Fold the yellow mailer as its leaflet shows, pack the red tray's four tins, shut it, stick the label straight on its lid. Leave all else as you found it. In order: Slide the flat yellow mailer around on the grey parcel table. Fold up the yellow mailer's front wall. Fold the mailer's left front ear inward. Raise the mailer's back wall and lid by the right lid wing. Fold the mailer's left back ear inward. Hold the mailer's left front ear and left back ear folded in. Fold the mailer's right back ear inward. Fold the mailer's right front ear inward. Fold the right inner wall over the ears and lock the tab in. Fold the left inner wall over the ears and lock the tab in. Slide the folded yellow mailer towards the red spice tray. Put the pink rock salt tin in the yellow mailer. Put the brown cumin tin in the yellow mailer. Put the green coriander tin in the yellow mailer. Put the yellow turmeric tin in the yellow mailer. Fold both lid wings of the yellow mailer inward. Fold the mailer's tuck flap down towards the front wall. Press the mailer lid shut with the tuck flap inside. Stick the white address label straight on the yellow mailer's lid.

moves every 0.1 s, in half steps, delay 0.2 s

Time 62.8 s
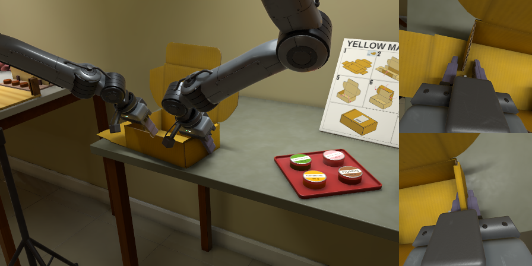C523 R499626515533585541578500437013e546537446 L453627550535583543579499438035e357536506

L478414506492500491500
L474446531486502482500
L471480548481502475484
L461502558475502473500
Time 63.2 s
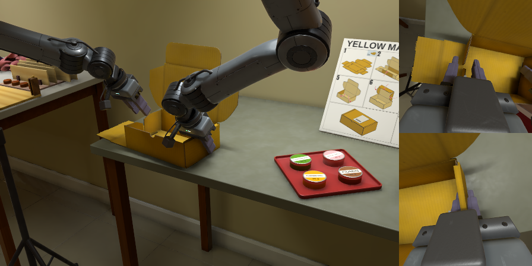C523 R499626515533585541578500437013e546537446 L449607550540582540578492438032e347527509

L451516561474502475493
L441528558473504476500
L435538556474504478497
L429540556476504479500
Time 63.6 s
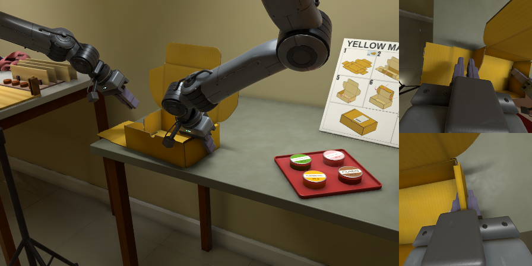C523 R499626515533585541578500437013e546537446 L441608561554580527574470440011e341519514

L430540555476504479494
L433540552475504481500
L439540547476502482500e557512554
L459524534484500488500e543502546
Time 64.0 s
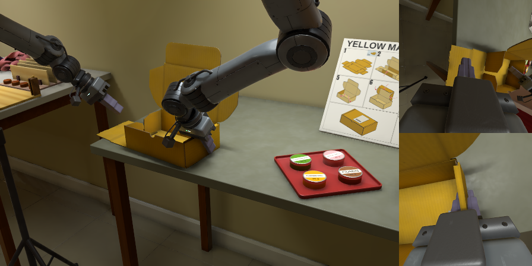C523 R499626515533585541578500437013e546537446 L424617574569572508564445447000e343518518

L481506515495500496500
R502520501507500490500
hold
hold
